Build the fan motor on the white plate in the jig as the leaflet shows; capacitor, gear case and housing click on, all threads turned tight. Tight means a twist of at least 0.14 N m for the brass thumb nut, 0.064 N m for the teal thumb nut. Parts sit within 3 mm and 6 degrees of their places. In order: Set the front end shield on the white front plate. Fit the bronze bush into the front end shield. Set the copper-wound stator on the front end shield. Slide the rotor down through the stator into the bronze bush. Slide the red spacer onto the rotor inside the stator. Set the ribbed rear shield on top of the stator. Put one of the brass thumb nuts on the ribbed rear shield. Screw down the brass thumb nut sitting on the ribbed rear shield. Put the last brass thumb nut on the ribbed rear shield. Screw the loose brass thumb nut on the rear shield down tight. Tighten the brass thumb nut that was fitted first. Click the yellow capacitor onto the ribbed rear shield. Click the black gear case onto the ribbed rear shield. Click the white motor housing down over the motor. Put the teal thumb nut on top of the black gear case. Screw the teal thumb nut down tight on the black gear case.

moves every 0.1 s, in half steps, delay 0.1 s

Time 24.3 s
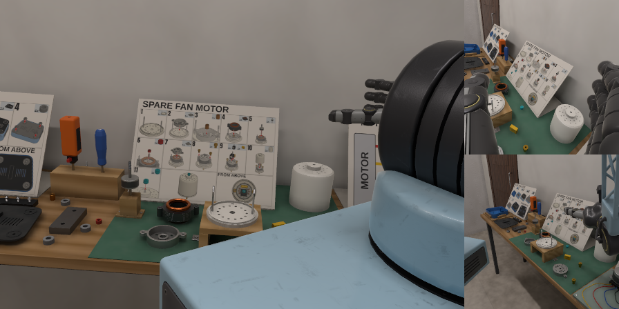C519 R576542465423507564563487577152t500408676i530590678m500590678r470590678e630433371

hold
Ri500503499r500503499
Ri500513494r500513494
Ri500520490r500520490
Ri500528483r500528483
Ri500522485r500522485
Ri500512491r500512491
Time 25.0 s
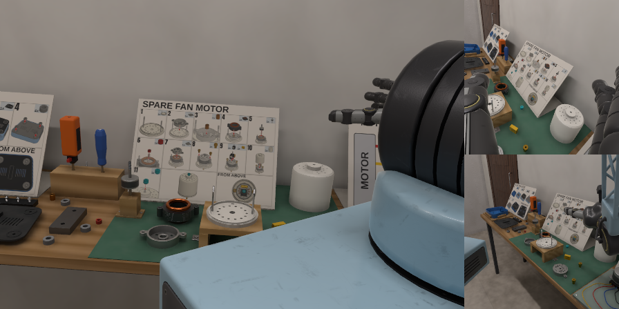C519 R576542465423507564563487577152t500407676i530619662m500590678r470619662e630433371

Ri500506495r500506495
hold
hold
R500496500
R500490500e500490500
R500478500e501478502
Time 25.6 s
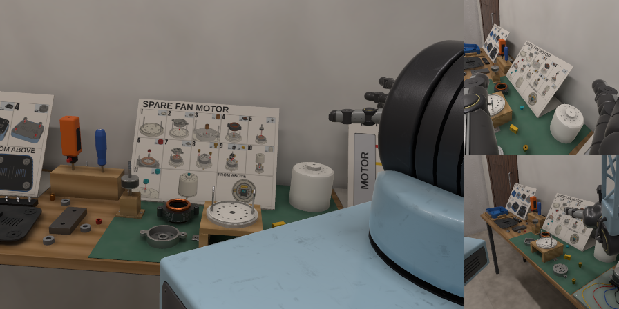C519 R576541465423507564563487577152t500407676i530623658m500590678r470623658e630432371

R500468500e501468502
R500460500e500460500
R499452498e498452497
R499446498e494448495
R500450500e495452496
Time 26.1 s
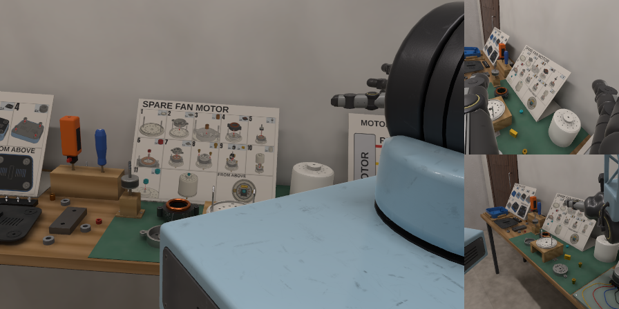C519 R576531465423507564563487577152t500407676i530623658m500590678r470623658e629421370

R500456500e500458500
R500458500e501460502
R500458500e500458500
R500460500e500460500
R500462500e501462502
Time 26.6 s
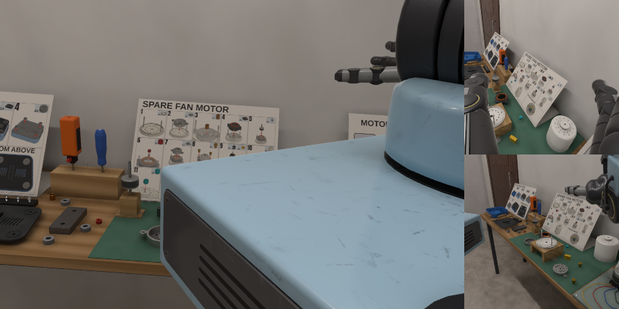C519 R576519465423507564563487577152t500407676i530623658m500590678r470623658e629409370

R500458500e500460500
R498458501e500458500
R499460498e503460500
R499460498e503460500
R500458500e500458500
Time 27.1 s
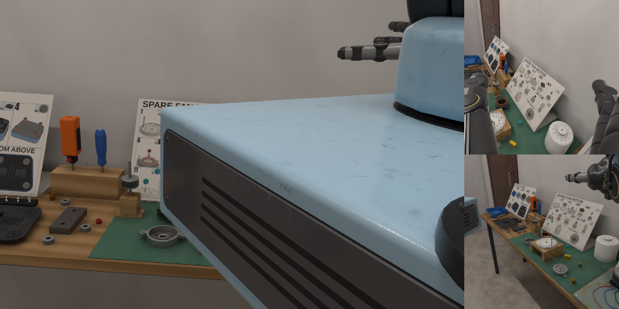C519 R576508465423507564563487577152t500407676i530623658m500590678r470623658e629399370

R500458500e498458501
R500458500e500458500
R500458500e500458500
R500458500e500458500
R499458498e500460500
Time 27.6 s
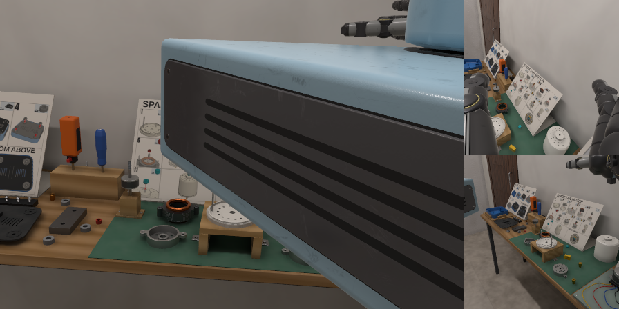C519 R576498465423507564563487577152t500407676i530623658m500590678r470623658e629390370

R500460500e503460500
R500462500e504462502
R500468500e506466505
R500478500e506476505
R500488500e505488504
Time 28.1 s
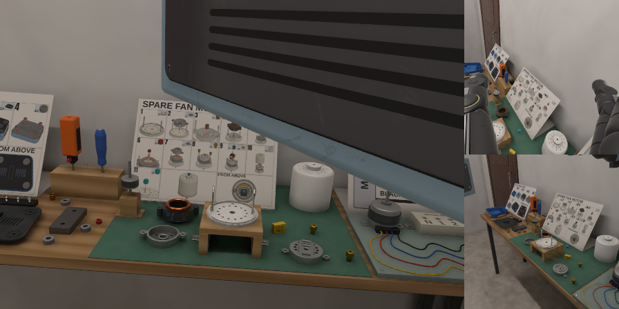C519 R576487465423507564563487577152t500407676i530623658m500590678r470623658e630378371

hold
hold
hold
B500500503
B500500510
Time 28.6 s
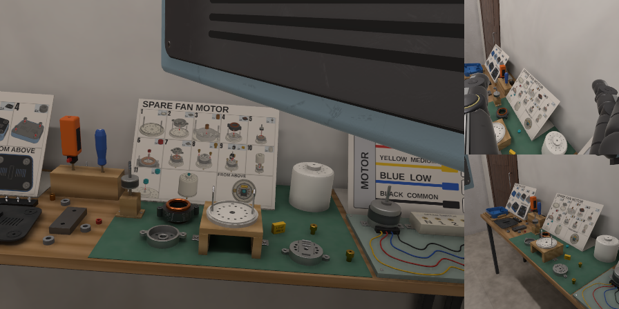C519 R576487465423507564563487577152t500407676i530623658m500590678r470623658e630378371

B500500520
R496500501 B500500530
B500500539
B500500548
R499498498 B500500556
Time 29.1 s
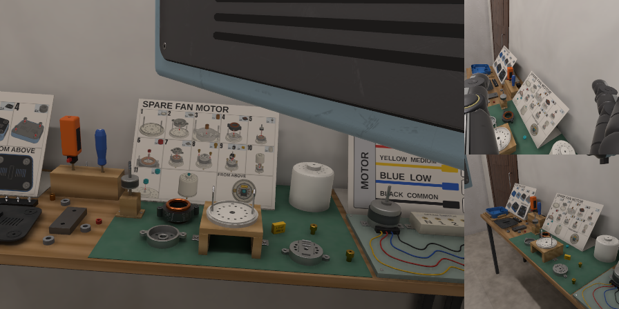C519 R560487466417507556555487583152t500407676i530623658m500590678r470623658e623378379

B500500562
R497498500 B500500568
B500500573
B500500576
R499500498 B500500578
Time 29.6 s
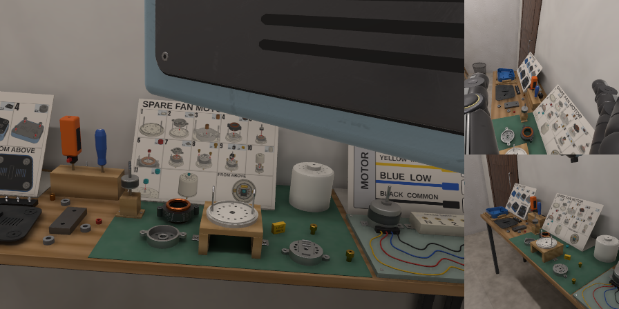C519 R522487460406507534533487593152t500407676i530623658m500590678r470623658e603378391

B500500578
B500500578
B500500575
B500500572
B500500567
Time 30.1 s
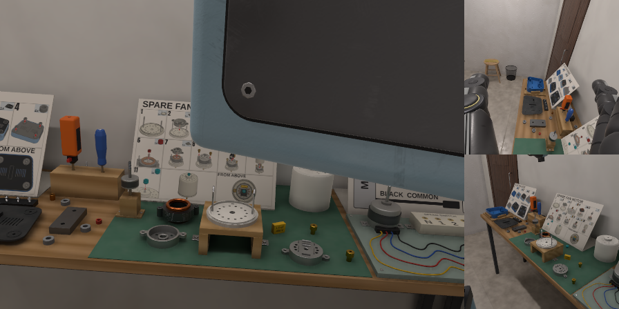C519 R481487442400507507506487599152t500407676i530623658m500590678r470623658e579378399

B500500561
R501500502 B500500554
B500500546
B500500538
B500500528
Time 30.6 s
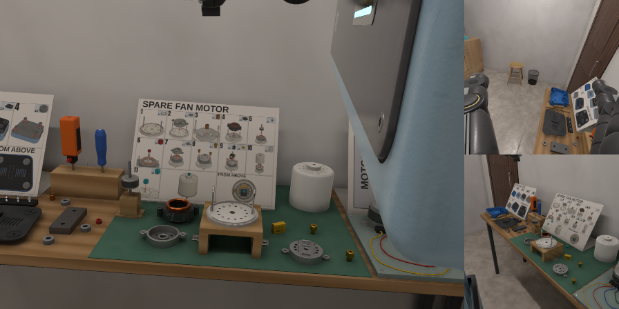C519 R456487423401507487486487598152t500407676i530623658m500590678r470623658e561378400

R503498500 B500500518
B500500508
R504500502 B504500502
B511500500
B520500499
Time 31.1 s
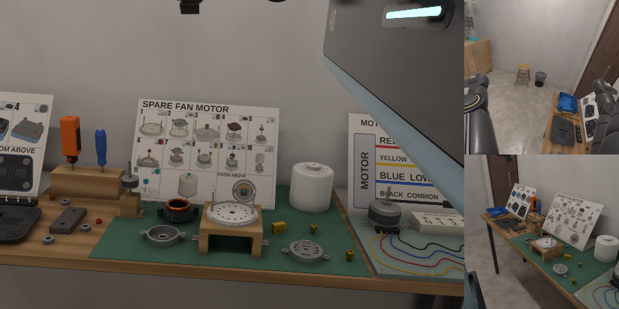C519 R451486419402507482482487597152t500407676i530623658m500590678r470623658e557378400

B528500499
B536500500
R497500500 B544500500
B551500500
B557500500
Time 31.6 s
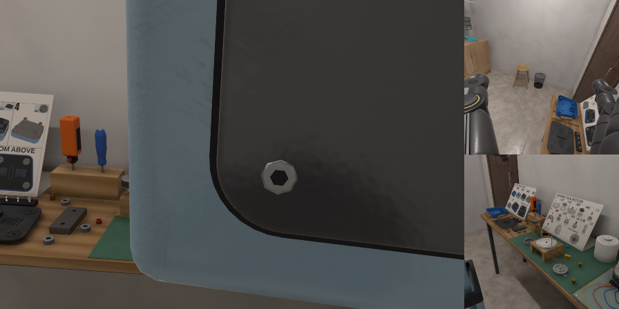C519 R432487421402507482482487597152t500407676i530623658m500590678r470623658e537378403

B562500501
B567500501
B570500501
B572500501
B573500501
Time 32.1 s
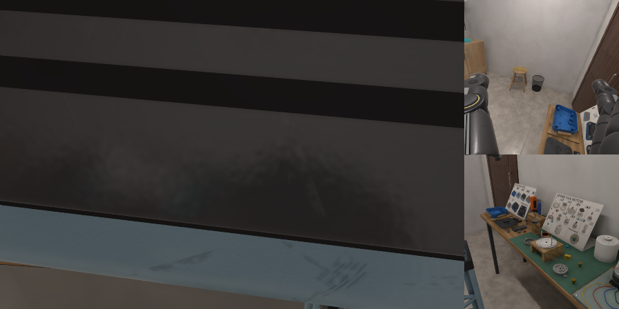C519 R398487426402507482481487597152t500407676i530623658m500590678r470623658e501378408

B573500500
B572500500
B570500501
B566500501
B562500501
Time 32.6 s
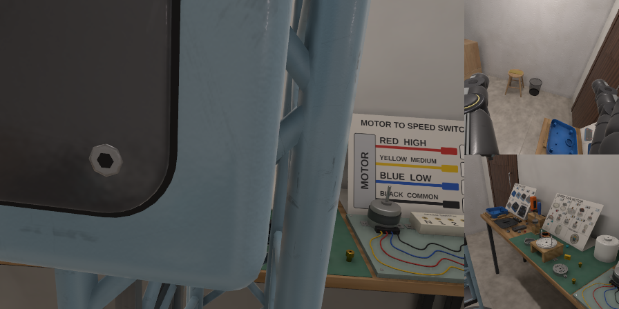C519 R360487430402507482481487597152t500407676i530623658m500590678r470623658e464378413

B557500500
B550500500
B543500500
B536500501
B528500500
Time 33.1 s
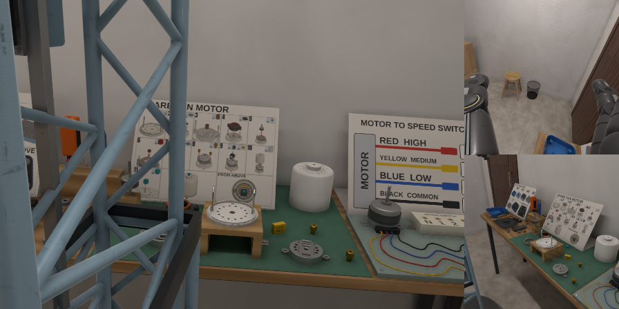C519 R333487434402507482481487597152t500407676i530623658m500590678r470623658e439378416

B519500500
B510500500
B503500499
B500500494
B500500488
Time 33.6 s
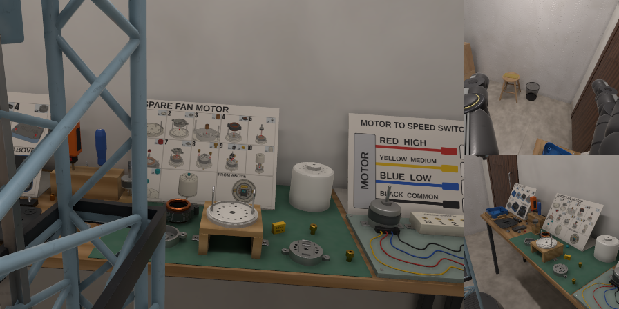C519 R327487435402507482481487597152t500407676i530623658m500590678r470623658e435378417

B500500481
B500500475
R503500500 B500500468
B500500462
B499500457
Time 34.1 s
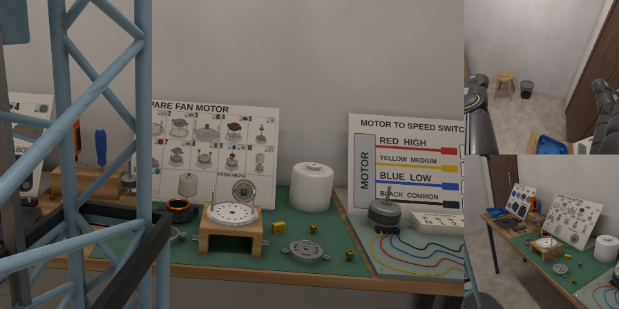C519 R337487444401507491490487599152t500407676i530623658m500590678r470623658e444378417

B499500451
R503498500 B500500446
B501500441
B500500437
B500500432
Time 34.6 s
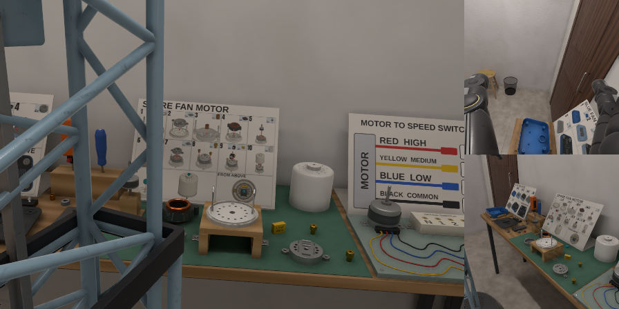C519 R362487462401507510509487599152t500407676i530623658m500590678r470623658e462378414

B500500429
B500500426
B500500423
B500500420
B500500419
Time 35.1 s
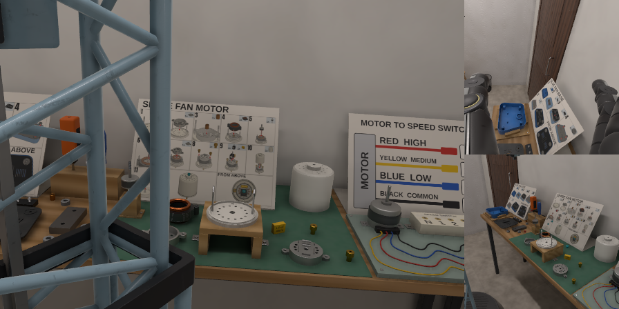C519 R401487478407507536535487593152t500407676i530623658m500590678r470623658e485378404

B500500418
R500500500 B500500417
B500500417
B500500418
B500500418
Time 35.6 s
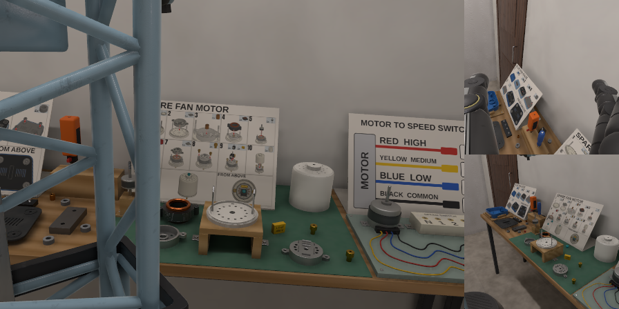C519 R449487482422507562561487578152t500407676i530623658m500590678r470623658e507378387

B500500419
B500500422
B500500425
B500500427
B500500430
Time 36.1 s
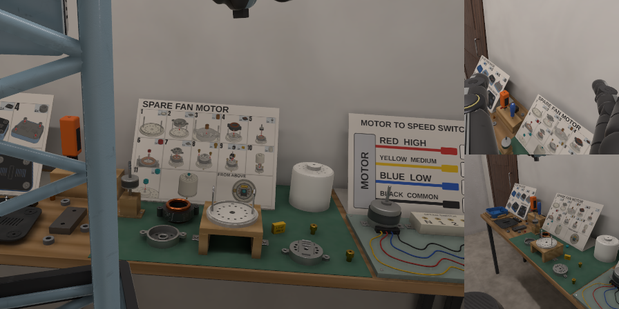C519 R493487473443507582581487558152t500407676i530623658m500590678r470623658e522378365

B500500434
B500500438
B500500443
R497500500 B500500448
B500500454
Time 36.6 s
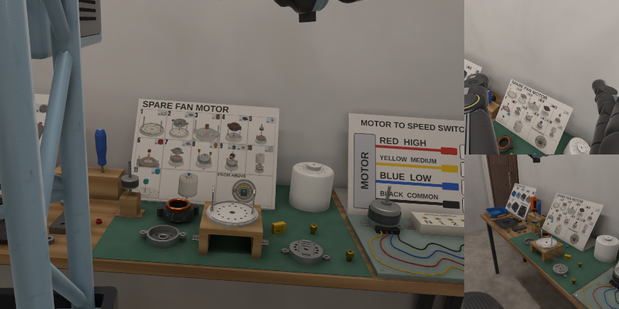C519 R525487457463507593592487538152t500407676i530623658m500590678r470623658e528378346

R498500501 B500500459
B500500465
R498500501 B500500471
B500500478
B500500484
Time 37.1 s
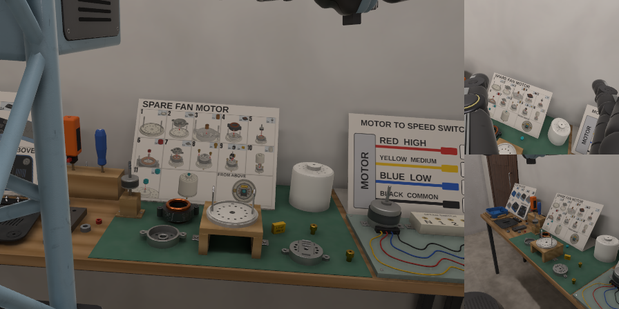C519 R542487444476507597596487525152t500407676i530623658m500590678r470623658e530378336

R497500502 B500500490
hold
hold
hold
hold
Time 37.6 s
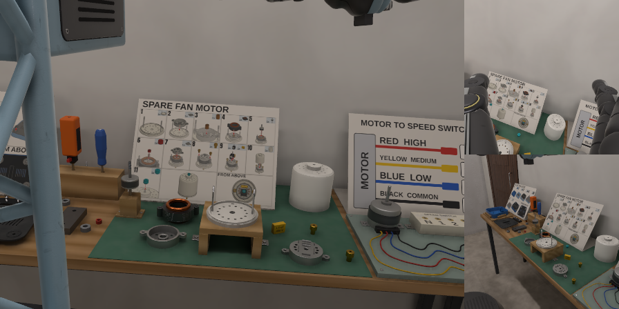C519 R544487442478507597596487523152t500407676i530623658m500590678r470623658e530378334

R478510504497484500500t500502500m500498500
R456522511497466500500t500506500m500494500
R441540518494446499500t500509500m500491500
R435554520493430498500t500510500m500490500
R436564522492420496500t500510499m500490499
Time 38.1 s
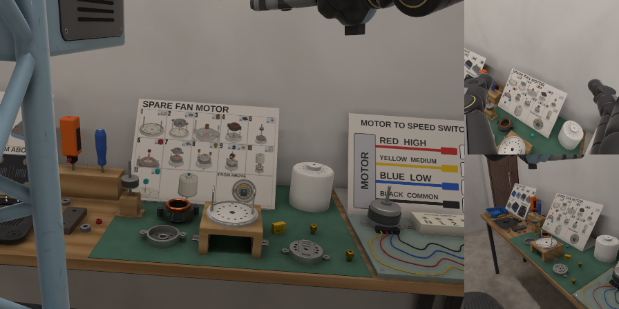C519 R532494445446510583582487555141t500416676i530623658m500580679r470623658e537385343

R439566522491416495500t500509499m500490499
R443564521490414493500t500507500m500490500
R447558520491414492500t500506500m500495500
R450556521494416492500t500507500m500494500
R450556521497416490500t500507500
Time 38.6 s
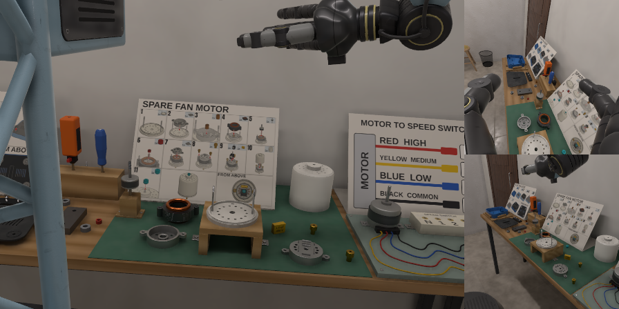C519 R517511449405519523522490597117t500428676i530623658m500568678r470623658e545405374

R450556521497416490500t500502501i500500499m500490501r500500499
R450554521499416488500t500497499i500501499m500499500r500501499e461564649
R452552519500414490500t500499499i500502498r500502498
R452552519503414490500t500502500m500501500
R451554518504414489500t500504500i500504496m500502500r500504496
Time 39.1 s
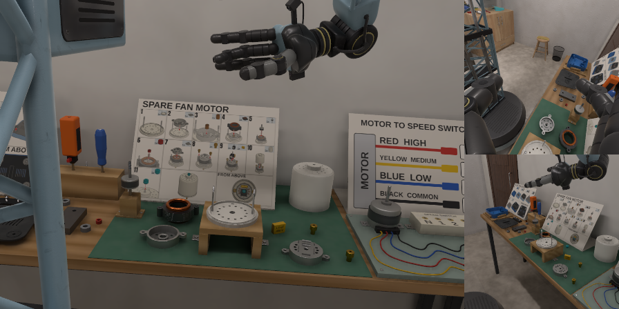C519 R504525452416528453449491585112t500429676i530622660m500564678r470622660e535422410

R449556516505412491500i500504496r500504496
R448558515505408491500
R448560515508404491500i500503497r500503497
R447562513512400493500t500501500
R446566512514398495500
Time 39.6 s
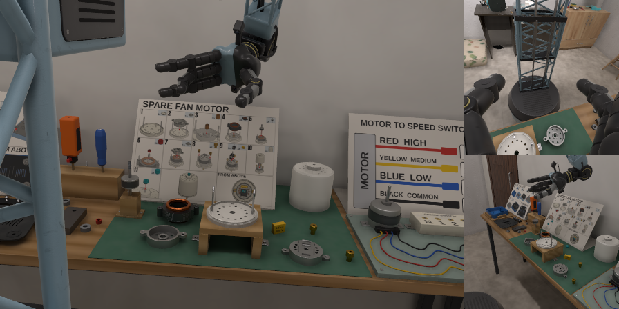C519 R493541454479537410402493520110t500432676i530621661m500565678r470621660e510430438

R446568509513398497500i500503497r500503497
R448570507513398500500
R450570503514398502500e389492550
R453574501514400505500i500503497r500503497e397492539
R456578499513400507500e400496534
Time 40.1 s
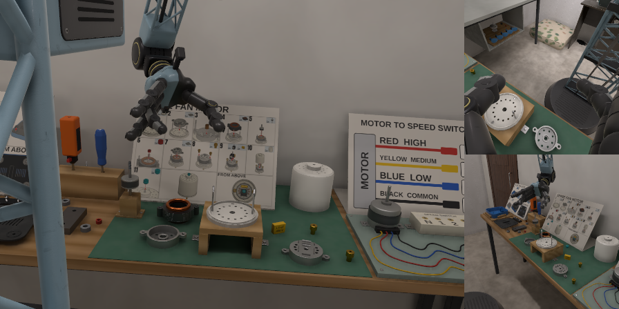C519 R483558456550545426418496442109t500433676i530619662m500565678r470619662e486431452

R459580499512400509500i500503497r500503497e402502530
R462580496509406511500i500503497r500506494e414512526
R468580494507412512500i500503497e426522522
R475580494504420512500e437532520
R480580493501426512500e442546520
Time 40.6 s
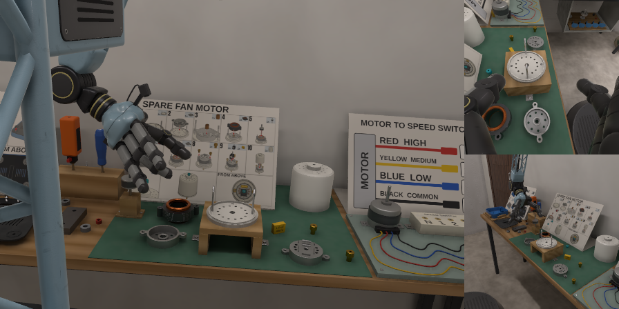C519 R474582457584555495495498400109t500433676i530616664m500565678r470619662e459436461

R482582493501428512500r500506495e453554518
R487588493501432512500i500506495r500503497e462572516
R491590492500438510500r500504497e471580515
R495576494499456508500r500503497e482572509
R498556494499476506500i500505496e491556505
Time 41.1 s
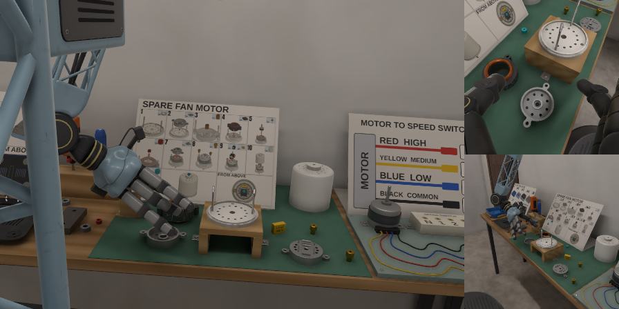C519 R471603457570560538548500412109t500433676i530618663m500565678r470623658e450455465

R499530496500490503500i500505496e500528503
Ri500505496
Ri500504496
hold
R500504500t500502500m500499500
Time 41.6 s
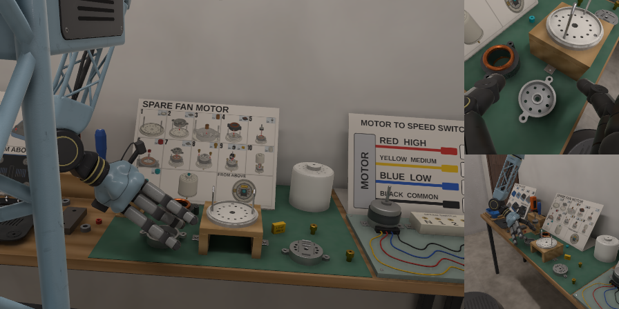C519 R471607457568561541552500414109t500433676i530622660m500565678r470625657e449458465

R497518500t500505500m500495500
R494534499500502500500
R491542502m500495500
R490544500t500502500m500495500
R493542500t500502500e500540500
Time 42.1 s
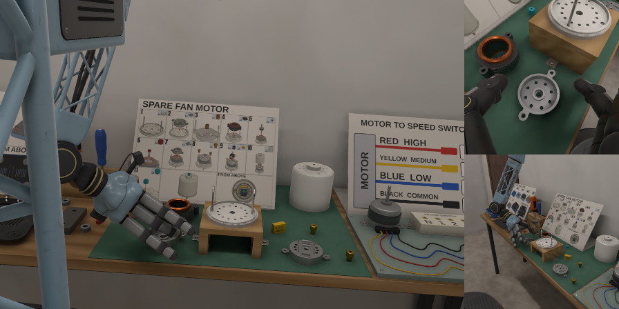C519 R469616457568561540551500414099t500437676i530621661m500559678r470625657e447466465

R496538498t500503500e507536500
R500528500t500504500
R499518498t500502500m500495500r500499501
Rt500509500i500501499m500482499r500495505
R500502500t500501500i500504496m500501500r500501500
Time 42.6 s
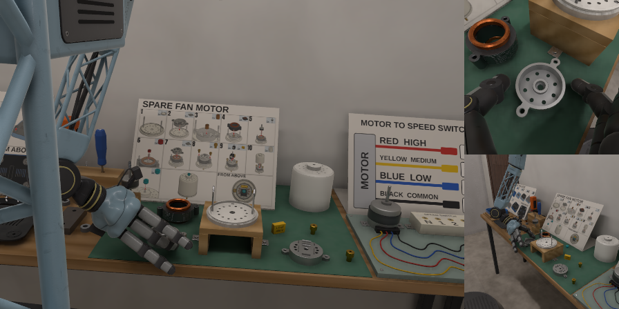C519 R469622457568561540551500414087t500441676i530620661m500551678r470624658e447473465

Ri500503497m500505500r500501499
Rt500498500
Ri500505495m500496500
Rt500504500m500495500
Rt500505500m500495500
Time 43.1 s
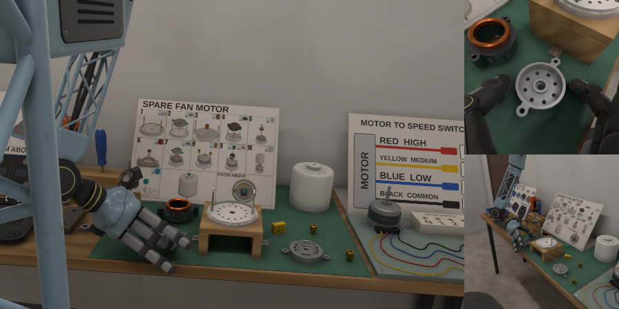C519 R469622457568561540551500414086t500442676i530619662m500551678r470622660e447473465

Rm500495500
Rt500505500m500495500
Rt500504500m500495500
Rt500505500m500495500
Rt500505500m500495500
Rt500505500m500499500
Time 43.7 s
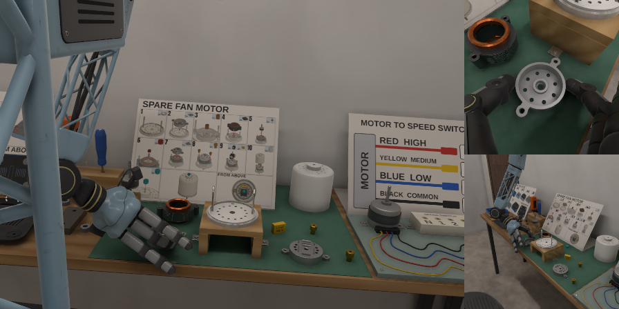C519 R469622457568561540551500414072t500450676i530619662m500545678r470622660e447473465

Ri500505496m500494499
Rt500511499i500502499m500482497r500499500
Rt500518497i500497502m500470493r500496504
Rt500520496i500492506m500469492r500493506
Rt500522496i500492506m500468492r500493505
Ri500492506r500493505
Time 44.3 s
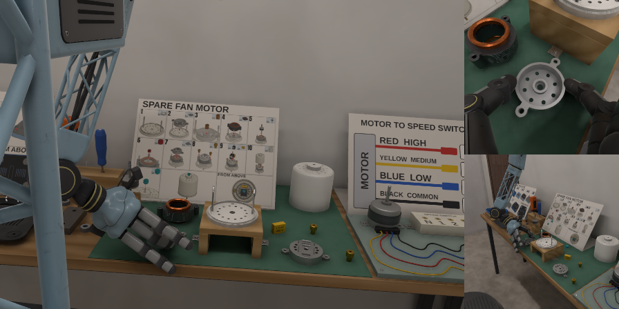C519 R469622457568561540551500414068t500451676i530616664m500543678r470616665e447473465

Ri500492505r500493504
Ri500492505r500493504
Ri500492505r500493504
R500500500i500492505r500492505
hold
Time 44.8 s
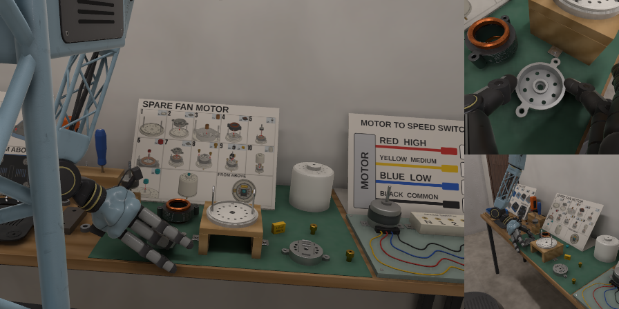C519 R469622457568561540551500414068t500452676i530604672m500543678r470608670e447473465

hold
hold
R500474503
R501446502501502502500
R504420502
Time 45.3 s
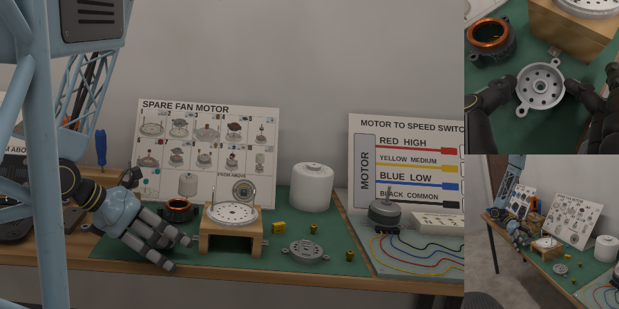C519 R469619457568561540551500414068t500452676i530599675m500543678r470604673e447468465

R508406501500502500500e522410496
R515400503e531402491
R525400503500504500500e529398485
R535404503e525396480
R546408505500504497500e533400477
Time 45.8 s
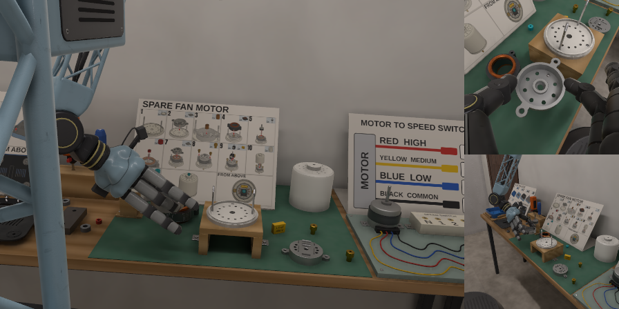C519 R473594457568562539549501413068t500452676i530599675m500543678r470601674e453441463

R562422505e540412474
R576438507500504500500e552422470
R589460510500504500500e559444472
R596482510e560468476
R590506509500502500500e556496484
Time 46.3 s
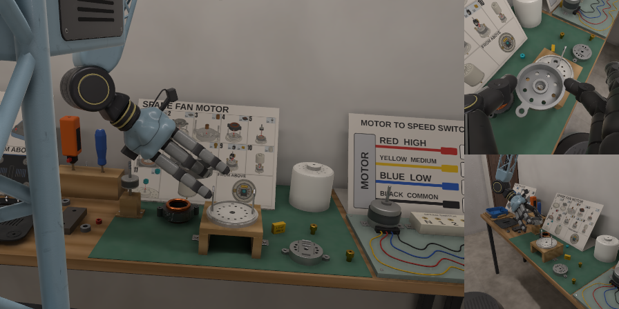C519 R492578459570562537546500411068t500452676i530599675m500543678r470601674e467424456

R579522507500502500500e551516491
R554534504e536530500
R528534504e519536505
R510522500
hold
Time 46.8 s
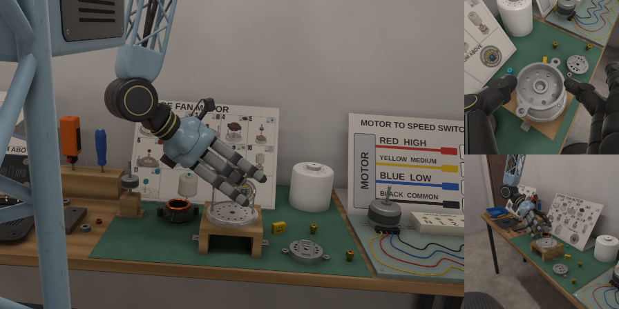C519 R507584461570562536545500411068t500452676i530599675m500543678r470601674e475429455

R500500500
hold
hold
R502502499
R503506498
R504510499502498499500
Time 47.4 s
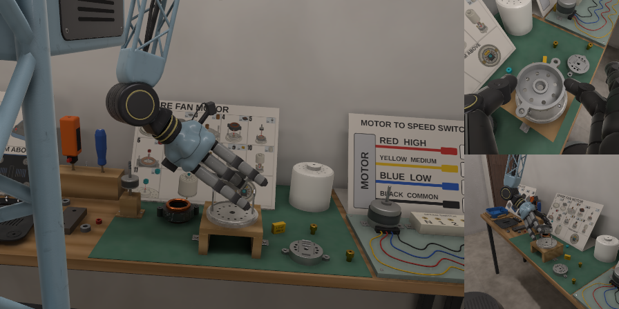C519 R507585461570562536545500411068t500452676i530599675m500543678r470601674e476430456

R504510499
R505508496501498502500
R503508498501496502500
R505508496
R503510498502498499500
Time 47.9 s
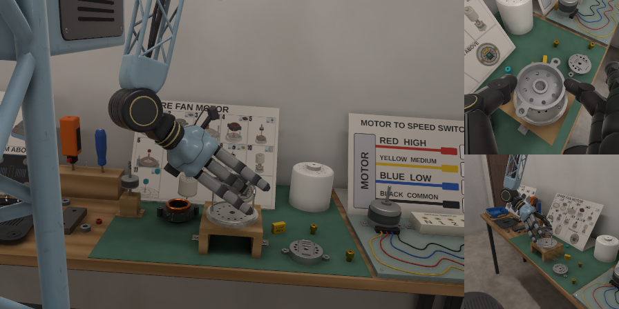C519 R509588460569561538548501412068t500452676i530599675m500543678r470601674e477434456

R502510499
R502510499
R500508500
R500508500
R500506500
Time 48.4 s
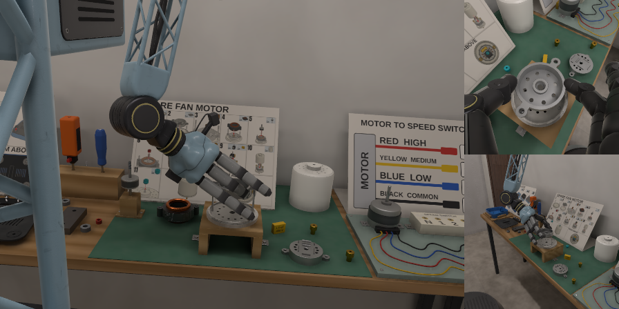C519 R509591460569561539548501412068t500452676i530599675m500543678r470601674e477437457

R500504500
R500504500
R500504500
R500504500
R500504500e509504498
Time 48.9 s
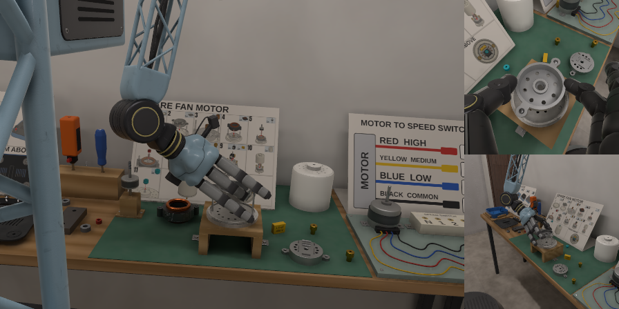C519 R509592460569561539548502412068t500452676i530599675m500543678r470601674e477438457

R499508498
R499510498
R500510500
R500510500
R500512500
